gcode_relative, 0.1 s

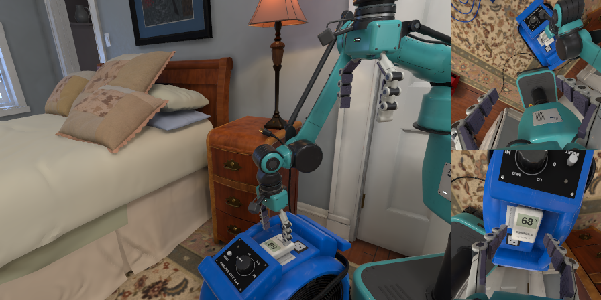R 590 -119 533, -13 -6 -99, 42 -91 0, 80. L 478 55 930, 0 0 -100, 0 -100 0, 116. Camera 796 526 1052, -9 -93 -34, -99 12 -5

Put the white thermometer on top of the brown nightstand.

T1 G91 G1 X0.0 Y0.0 Z-10.3
